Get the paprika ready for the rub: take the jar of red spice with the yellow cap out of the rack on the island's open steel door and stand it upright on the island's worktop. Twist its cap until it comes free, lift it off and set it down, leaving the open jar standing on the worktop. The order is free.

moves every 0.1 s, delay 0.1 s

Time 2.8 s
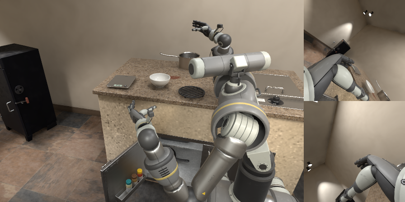C528 R560549584402488518521472594081t513490603i518589604m503590605r489590602l476588586e610635582 L487608456540494591591502460081t513510603i518411604m503411605r489410602l476412586e531678391

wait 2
Ri501500500r500491501l500498501
Rm501500500r500464495l502480506
R500500500i502500500m502500500r502446473l505455497
Rr502457456l506449473 L500500500
Rl503468461
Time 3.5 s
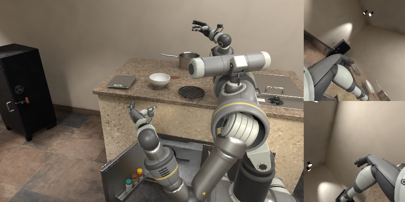C528 R560549584402488519521472594081t513490603i519589604m505590605r490543587l479554589e610635582 L487608456541494591591502460081t513510603i518411604m503411605r489410602l476412586e531678391

Rl502489471
Rl501499488
Rr500500496l501500495
Rr500501497l500501497
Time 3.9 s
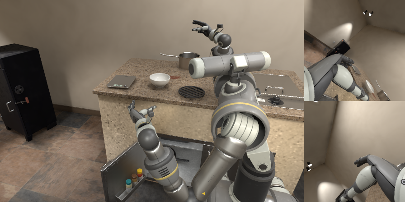C528 R560549584402488519521472594081t513489603i520589604m505590605r491533559l482532553e610635582 L487608456541494591591502459081t513510603i518411604m503411605r489410602l476412586e531678391

Rl500501497 Li501500500r500509501l500502501
Rr500500499 Lm501500500r500536496l502520506
Li502500500m502500500r502554473l505545497
Lr502544457l506552473
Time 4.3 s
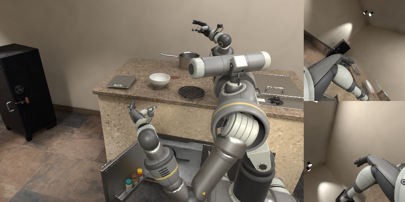C528 R560549584402488519521472594081t513489603i520589604m505590605r491534556l482533550e610635582 L487608456541494591591502459081t513510603i519411604m504411605r489434602l478424591e531678391

Lr502520462l504533460
hold
Ll500500488
Lr500500498l500499497
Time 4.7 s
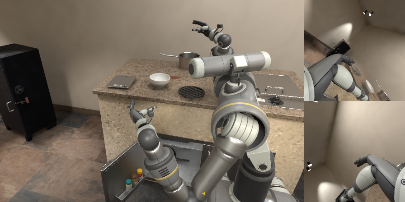C528 R560549584402488519521472594081t513489603i520589604m505590605r491534556l482533550e610635582 L487608456541494591591502460081t513511603i520411604m505411605r491467559l482468553e531678391

R502497500 L501496500r500500498l500499498e501496495
R505490499500500501500e497493499 L503488499500500501500e502486486
R507481498501500502500e496486497 L504480498500500502500r500500498e505474480
R506475497e498480496 L503474499e507467481
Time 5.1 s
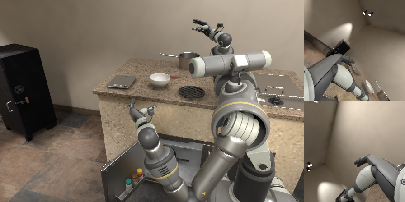C528 R562546584403487518522472594081t513489603i520589604m505590605r491534556l482533550e610632582 L488605456541495591591503459081t513511603i520411604m505411605r491467557l482467551e532673386

R504472498e501474496 L502471500501500501500e506463484
R502474500500500500500e501476495 L501474500e507466488
R499477501e500479494 L500477500e507469491
R498480501e499481494 L499480500e507471494
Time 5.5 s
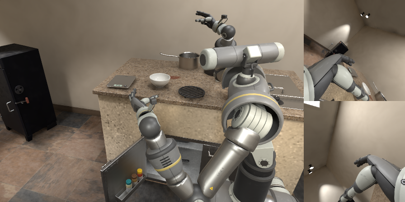C528 R564534583403486518522472593081t513489603i520589604m505590605r491534556l482533550e610621580 L489592456541494591591505459081t513511603i520411604m505411605r491467556l482467550e534658381

R499481500e498483493 L499481500e508472495
R498482500e496484492 L499483500e509473497
R498482501e494484491 L499483500499500499500e508473497
R497482501499500499500e491484490 L498484501e507473497
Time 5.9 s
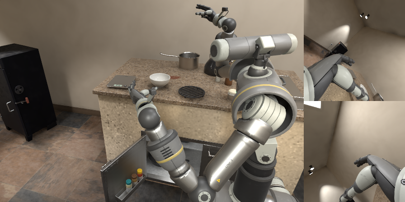C528 R563526583403486518522471593081t513489603i520589604m505590605r491534556l482533550e609614576 L488584456541494591591504459081t513511603i520411604m505411605r491467556l482467550e538646379

R495483501e486485488 L497483501e507473497
R494486501500500499500e484490485 L497487501500499499500e509475497
R494493501500500499500e482496483 L497495501500499498500e510481497
R496499502e484501488 L498501501
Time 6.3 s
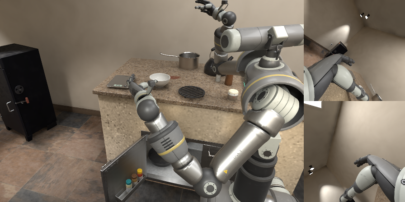C528 R561519584403487519522472593081t513489603i520589604m505590605r491534556l482533550e602610570 L487578456540494591591503460081t513511603i520411604m505411605r491467556l482467550e541636378

R497502501500500499500e491501495 L498502500
hold
hold
hold
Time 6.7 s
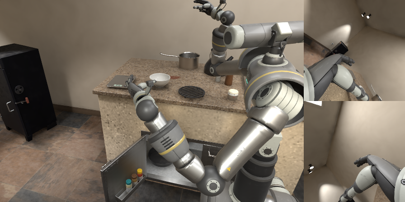C528 R560520584402488519521472594081t513489603i520589604m505590605r491534556l482533550e600610569 L486579457540494591592502460081t513511603i520411604m505411605r491467556l482467550e542636378

R500499500
R493503503498499499500
R481510506494497496500
R466519508490495494500
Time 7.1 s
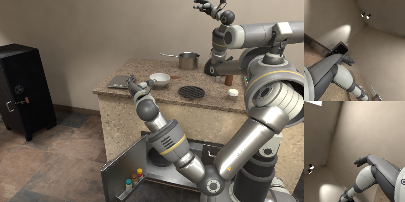C528 R558521585402490518520474594081t513489603i520589604m505590605r491534556l482533550e599610569 L487578456540494591592502460081t513511603i520411604m505411605r491467556l482467550e542635378

R449530509486493491500
R434541507483492487500
R423551501480492483500
R415562491479491480500
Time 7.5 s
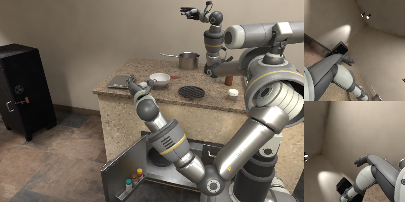C528 R534536588401508508507493600081t513489603i520589604m505590605r491534556l482533550e590613564 L487578456540494591592502460081t513511603i520411604m505411605r491467556l482467550e542635378

R411572479480491477500e469505478
R413580467481492474500e469504476
R420584456484494472500e469502474
R431585447488495472500e469501472
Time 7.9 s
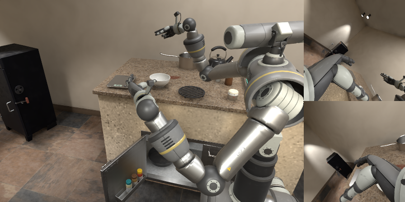C528 R497569578410542488498523597081t513489603i520589604m505590605r491534556l482533550e576614554 L487578457540494591592502460081t513511603i520411604m505411605r491467556l482467550e542635378

R443583443492497472500e471500471
R457577443495498473500e473499471
R469568447499499475500e476497472
R480559453501500478500e480497474
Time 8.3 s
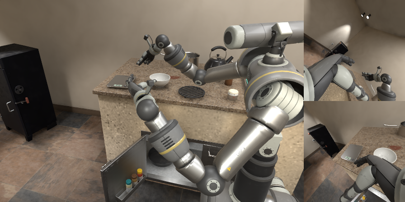C528 R475604554434572479506533594081t513489603i520589604m505590605r491534556l482533550e564614541 L487578456540494591592502460081t513511603i520411604m505411605r491467556l482467550e542635378

R488548461503501482500e484497477
R493537470504501485500e487497482
R496526479504501489500e490498486
R498516488502500494500e495499491
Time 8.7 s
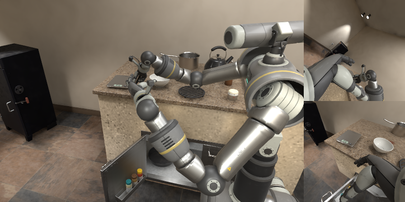C528 R470624539455588483515526595081t513489603i520589604m505590605r491534556l482533550e558613533 L487578456540494591592502460081t513511603i520411604m505411605r491467556l482467550e542636378

R500507494501500497500e498499496
hold
hold
hold
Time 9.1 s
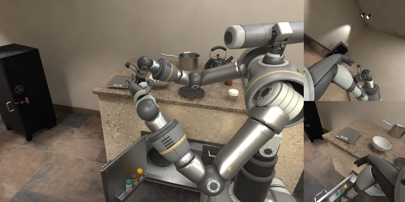C528 R470627536458590485516524596081t513489603i520589604m505590605r491534556l482533550e557613532 L487578456540494591592502460081t513511603i520411604m505411605r491467556l482467550e542635378

hold
hold
hold
R500504501500500501500
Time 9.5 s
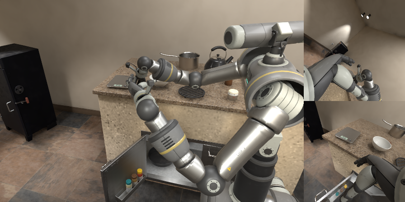C528 R470627536458590485516524596081t513489603i520589604m505590605r491534556l482533550e557613532 L487578456540494591592502460081t513511603i520411604m505411605r491467556l482467550e542635378

R500513501501500502500
R500525501502500503500e508518494
R500537501503500503500e512526490
R503548500504500504500e517533489
